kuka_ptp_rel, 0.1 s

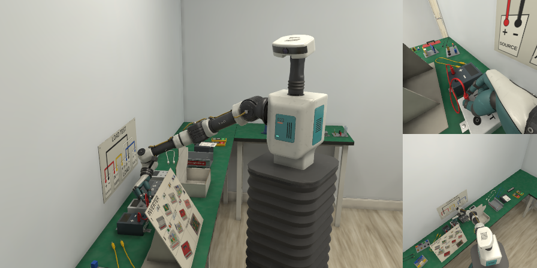R joints -2 62 38 134 -67 -44, 299 -591 86, 18 69 -70, 97 -25 1, 0, tips 16 36 124, 18 56 126, 6 45 63, -10 43 56, -22 42 50. Torso joints 452. Base. Camera 1381 632 920, -74 -60 -30, -63 78 -1

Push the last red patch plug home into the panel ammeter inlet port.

PTP_REL {A1 0.27, A2 -0.15, A3 -0.35, A4 -0.22, A5 -0.17, A6 -0.15}
